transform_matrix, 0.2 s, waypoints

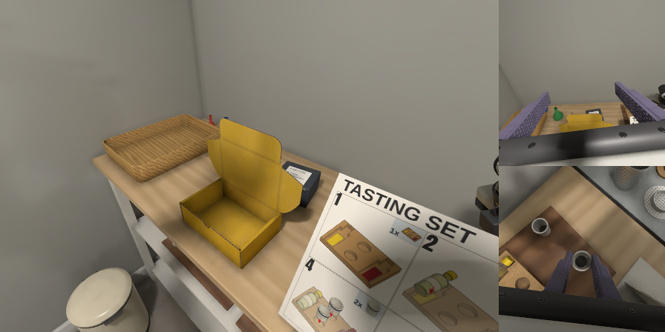R 413 -480 96, -5 -40 -92, -99 12 0, 37. L 452 138 592, 78 -57 -27, -59 -81 3, 128. Base. Camera 158 1 499, 83 1 -56, 1 -100 0
right matrix: -0.111 -0.993 -0.049 0.413 -0.909 0.122 -0.400 -0.480 0.403 0.001 -0.915 0.096; gripper: 0.037
left matrix: 0.233 -0.587 0.775 0.452 -0.134 -0.809 -0.573 0.138 0.963 0.029 -0.267 0.592; gripper: 0.128
base: 0.000 0.000 0.000

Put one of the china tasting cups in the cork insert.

right matrix: 0.147 -0.987 0.061 0.455 -0.912 -0.159 -0.377 -0.463 0.382 0.000 -0.924 0.104; gripper: 0.034
left matrix: 0.234 -0.587 0.775 0.453 -0.134 -0.809 -0.573 0.138 0.963 0.030 -0.268 0.592
